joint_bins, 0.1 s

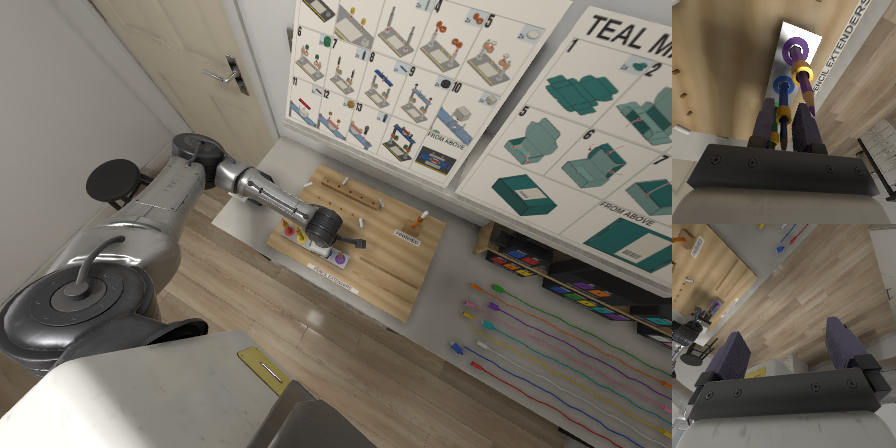R joints 114 73 -72 130 -55 115 -90, 300 -330 595, 0 0 -100, -39 -92 0, 94. L joints 55 46 -95 123 52 -79 6, 340 172 127, 0 0 -100, -97 -25 0, 25. Torso joints 549. Base. Head 37 69. Camera 205 34 812, 29 22 -93, 60 -80 0

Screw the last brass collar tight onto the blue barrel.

128 128 128 128 128 128 128 255 120 128 138 128 126 124 169 69 128 128 128 128 128 128
